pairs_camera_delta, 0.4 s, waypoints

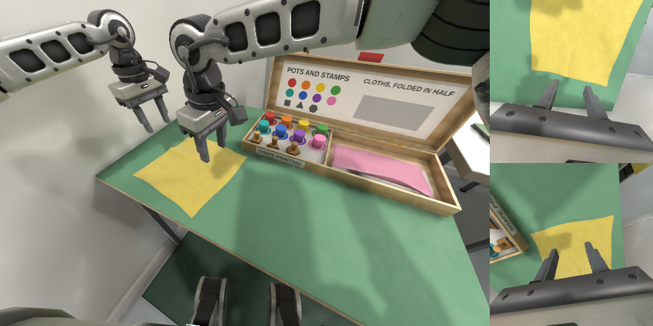R -75 -32 390, -4 66 75, -54 62 -57, 51. L -251 -115 470, 5 70 71, -54 62 -57, 48. Base. Head 4 47. Camera 386, 0 -68 -73

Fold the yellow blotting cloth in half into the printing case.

R: position x=+0 y=+51 z=+55 grip=-3 | L: position x=+3 y=+52 z=+52 grip=-3 | base forward=+0 left=+0 turn_left=+0.0
